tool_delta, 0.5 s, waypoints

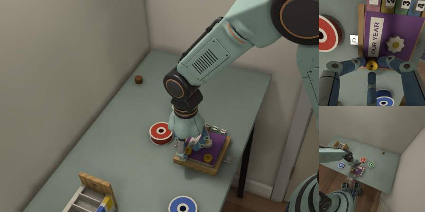R 15 765 598, 0 100 0, 63 0 -77, 31, tips 0 -24 146, 20 11 146, -20 12 146. Base. Camera 816, -6 70 71, 100 8 0

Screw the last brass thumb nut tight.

R500500500500500521488t500507500i495497500m506497500
